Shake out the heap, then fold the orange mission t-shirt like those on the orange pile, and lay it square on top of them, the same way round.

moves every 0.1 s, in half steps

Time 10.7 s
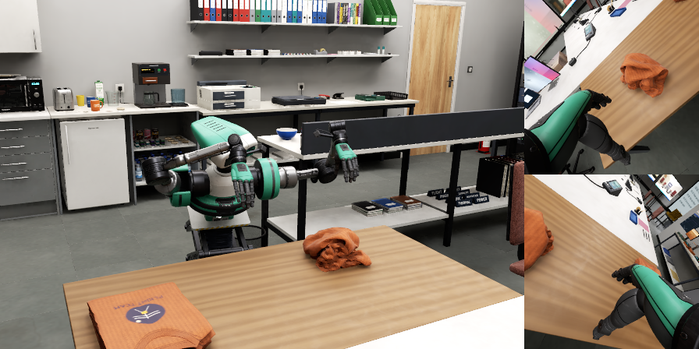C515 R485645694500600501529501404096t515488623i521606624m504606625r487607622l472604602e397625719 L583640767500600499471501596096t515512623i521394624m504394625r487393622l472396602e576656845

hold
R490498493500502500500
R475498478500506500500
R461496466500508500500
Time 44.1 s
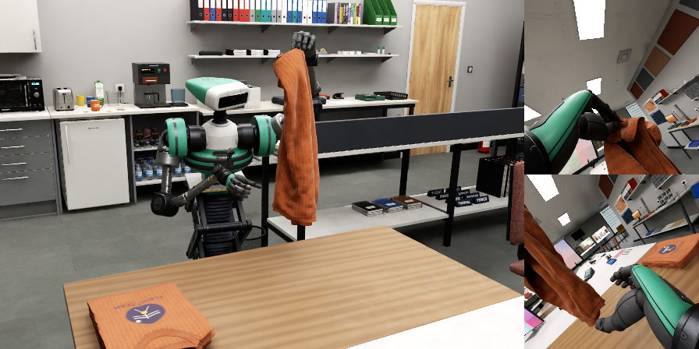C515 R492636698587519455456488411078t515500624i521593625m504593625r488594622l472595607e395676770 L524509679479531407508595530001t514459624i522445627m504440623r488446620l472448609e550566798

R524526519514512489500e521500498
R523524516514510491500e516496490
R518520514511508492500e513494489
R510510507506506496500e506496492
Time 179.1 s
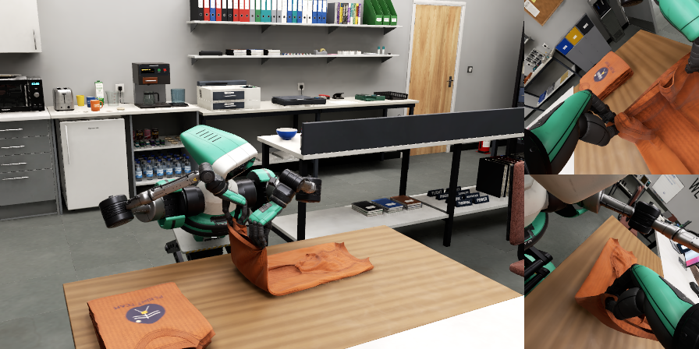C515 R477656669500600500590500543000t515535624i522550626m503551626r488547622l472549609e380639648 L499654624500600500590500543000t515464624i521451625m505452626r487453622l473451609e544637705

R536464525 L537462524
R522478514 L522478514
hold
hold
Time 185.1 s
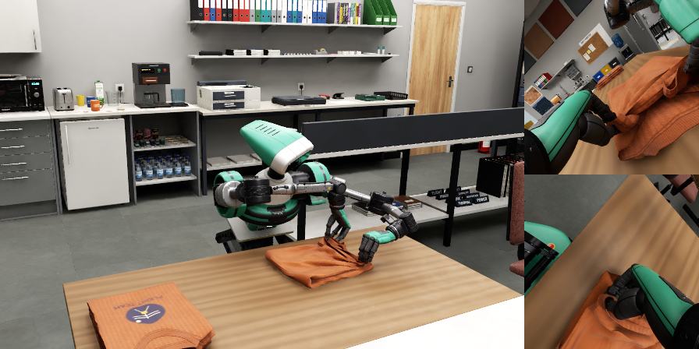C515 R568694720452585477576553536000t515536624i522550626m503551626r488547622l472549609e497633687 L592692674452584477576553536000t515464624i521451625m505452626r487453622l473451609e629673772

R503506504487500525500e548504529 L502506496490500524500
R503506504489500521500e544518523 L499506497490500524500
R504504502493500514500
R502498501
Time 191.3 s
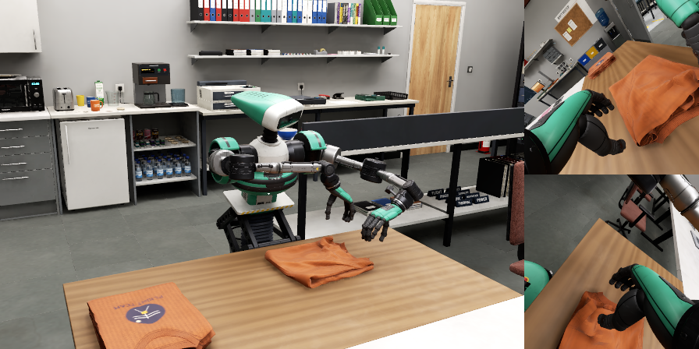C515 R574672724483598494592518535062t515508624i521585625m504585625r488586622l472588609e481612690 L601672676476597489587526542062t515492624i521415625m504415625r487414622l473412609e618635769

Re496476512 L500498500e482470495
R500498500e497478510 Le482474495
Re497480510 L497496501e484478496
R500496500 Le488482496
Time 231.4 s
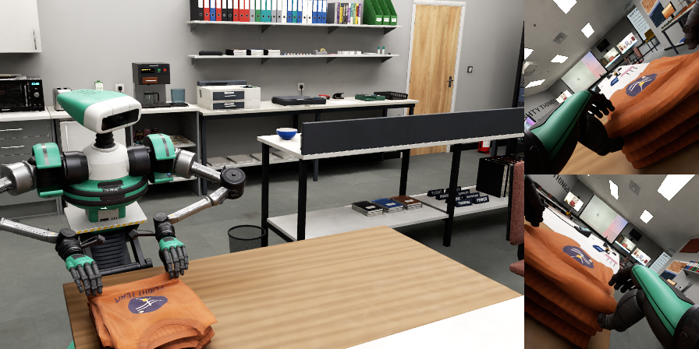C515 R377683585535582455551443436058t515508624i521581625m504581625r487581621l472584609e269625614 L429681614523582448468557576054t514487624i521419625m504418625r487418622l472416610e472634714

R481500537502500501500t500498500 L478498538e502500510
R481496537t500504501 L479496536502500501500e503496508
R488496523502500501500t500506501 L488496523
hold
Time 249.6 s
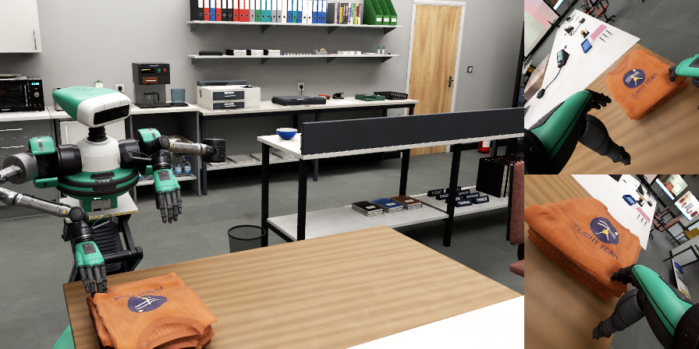C515 R374686601500600499555500417096t515488623i521597626m504606625r487606622l473603603e278615633 L420636634498600504460495592096t515512623i521394624m504394625r487393622l472395602e452606727

R499510502
hold
R497508501
Ri500497500
Ri500498500m500500501
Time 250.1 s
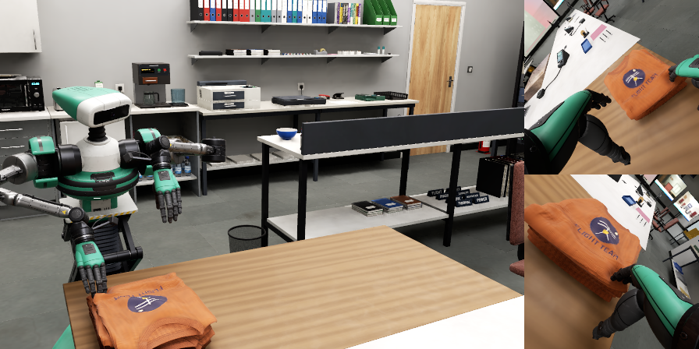C515 R375686601500600499555499417096t515488623i521597626m504606625r487606622l473603603e278615633 L420636634498600504460495592096t515512623i521394624m504394625r487393622l472395602e452606727

hold
Ri500497501
R496506503i500496501
R495504504
R496504507m500501500
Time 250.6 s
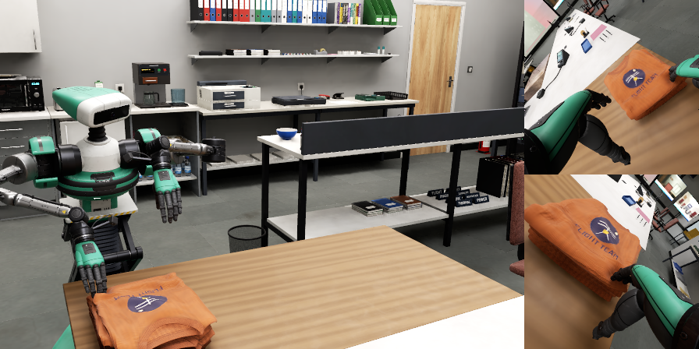C515 R374686602500600499555499417096t515488623i520597626m504607626r487606622l473603603e278615633 L420636634498600504460495592096t515512623i521394624m504394625r487393622l472395602e452606727

R495506511
R494506512m500499500
R493504514m500498500e495494502
R494504512m500497500e497494501
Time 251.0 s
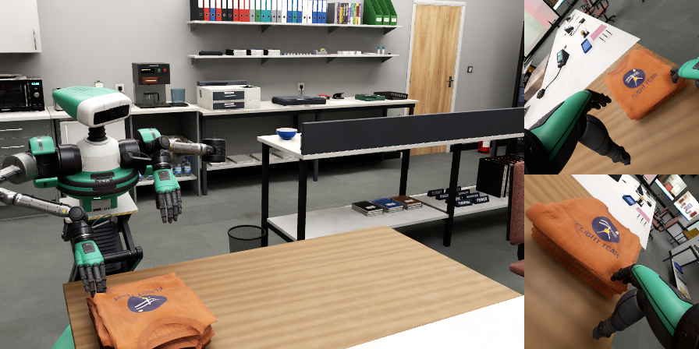C515 R373686604500600499555499417096t515488623i520596626m504609625r487607622l473603603e277615633 L420636634498600504460495592096t515512623i521394624m504394625r487393622l472395602e452606727

R494504512i501497501m500496500e497496501
hold
hold
Ri500499500m500497501
Ri500500499
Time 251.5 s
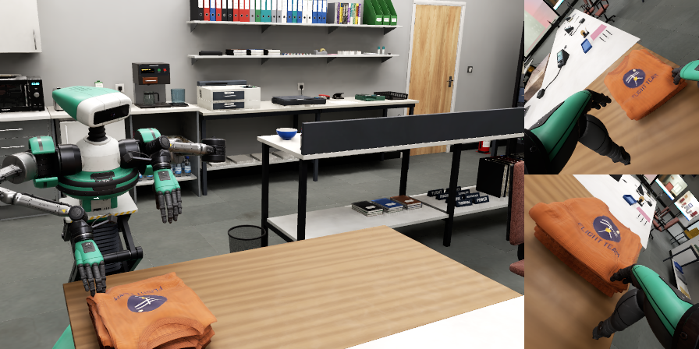C515 R373686605500600499555499417096t515488623i521595627m504607625r487607622l473603603e276615633 L420636634498600505460495592096t515512623i521394624m504394625r487393622l472395602e452606727

Ri500501499
Rm500497501
R499500502m500496501
R498496504
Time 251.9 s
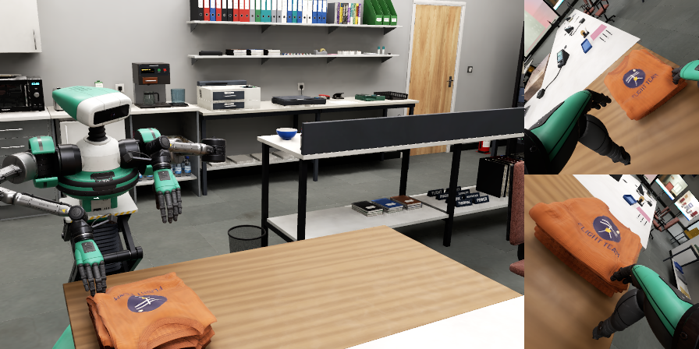C515 R373686605500600499555500417096t515488623i521596626m504606625r487607622l473603603e276615633 L420636634498600505460495592096t515512623i521394624m504394625r487393622l472395602e452606727

R498494504i500499501
R499492502i500506499
R500490500i500508498
R499488502i500508498
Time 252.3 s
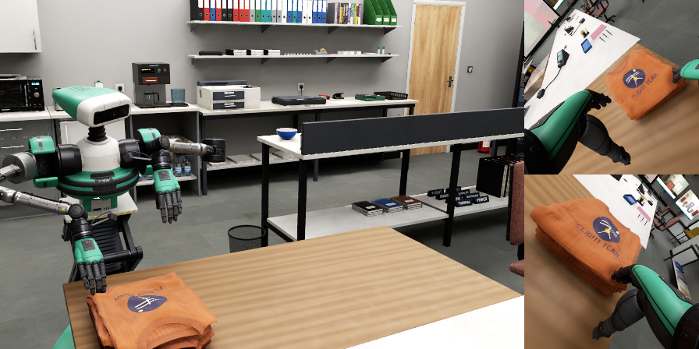C515 R373685605499600500555500417096t515488623i521603625m504604626r487607622l473603603e276614633 L420636634498600505460495592096t515512623i521394624m504394625r487393622l472395602e452606727

R499488502m500502500
R499488502
R500490500
R499488502
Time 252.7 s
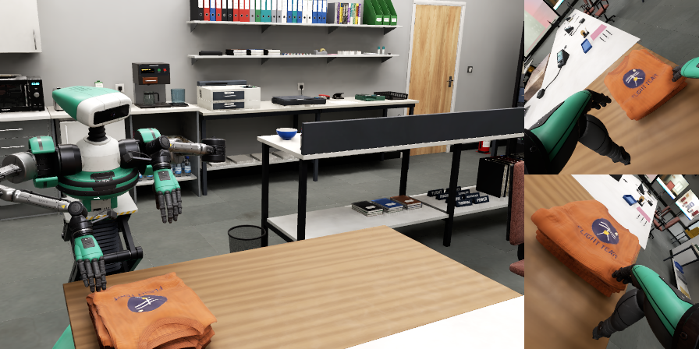C515 R372683605499600500555501417096t515488623i521606624m504605626r487607622l473603603e276613633 L420636634498600505460495592096t515512623i521394624m504394625r487393622l472395602e452606727

R499480502
R498470504
R498464504
R498462504
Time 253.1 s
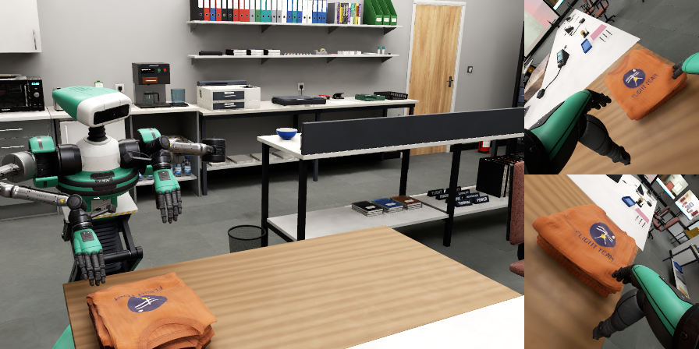C515 R372677606499600500555500417096t515488623i521606624m504606626r487607622l473603603e275612634 L420636634498600505460495592096t515512623i521394624m504394625r487393622l472395602e452606727

R495450502500498500500e489476503
R488438501502496501500e481472506
R483428498504496502500e480470508
R483426498504496502500
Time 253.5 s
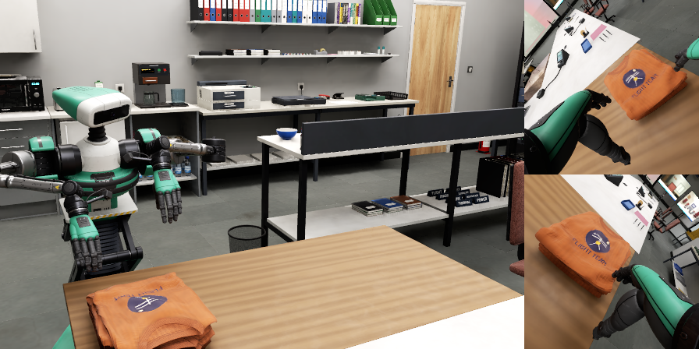C515 R370664606499600501557502418096t515488623i521606624m504606626r487607622l473603603e272607635 L420636634497600505460495592096t515512623i521394624m504394625r487393622l472395602e452606727

R485426499504494502500
R485428499
R485428499502494501500
R483428498502494501500
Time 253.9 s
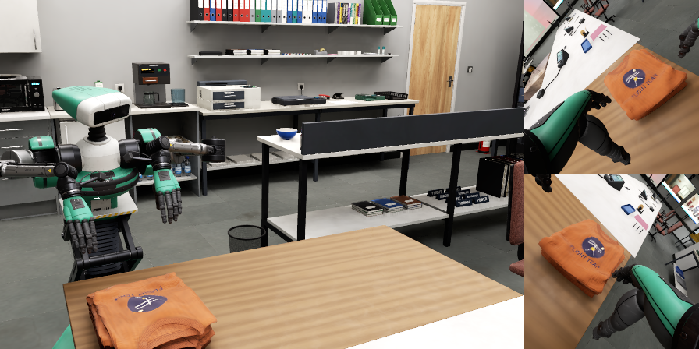C515 R367649605498600503560503420096t515488623i521606624m504606626r487607622l473603603e268602636 L420636634497600505460495592096t515512623i521394624m504394625r487393622l472395602e452606727

R483426498503494504500e492474507
R485428499503496504500e497470505
R491450500
R496476500
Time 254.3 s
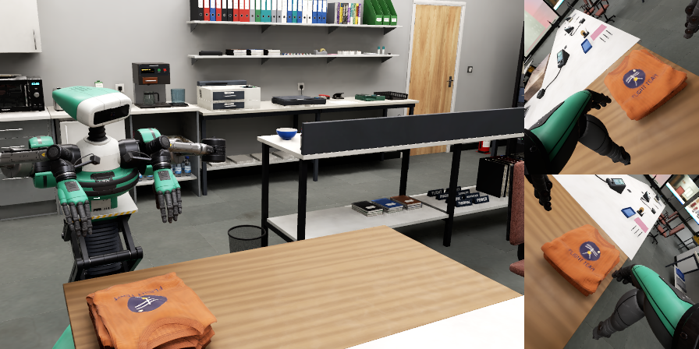C515 R364637605496600504562505422096t515488623i521606624m504606626r487607622l473603603e267598638 L420636634498600504460495592096t515512623i521394624m504394625r487393622l472395602e452606727

hold
hold
hold
hold
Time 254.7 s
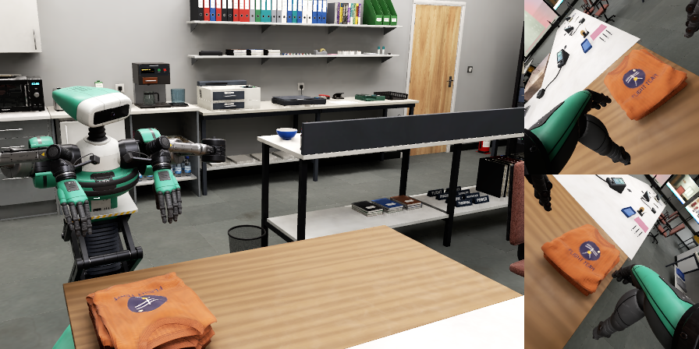C515 R364637605496600504562505422096t515488623i521606624m504606626r487607622l473603603e267598638 L420636634498600505460495592096t515512623i521394624m504394625r487393622l472395602e452606727

hold
hold
hold
hold
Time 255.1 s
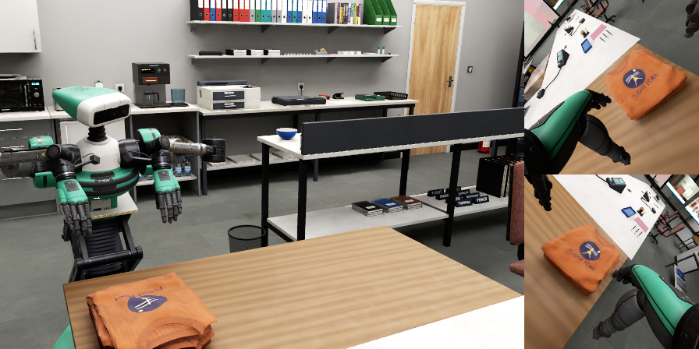C515 R364637605496600504562505422096t515488623i521606624m504606626r487607622l473603603e267598638 L420636634498600505460495592096t515512623i521394624m504394625r487393622l472395602e452606727

done
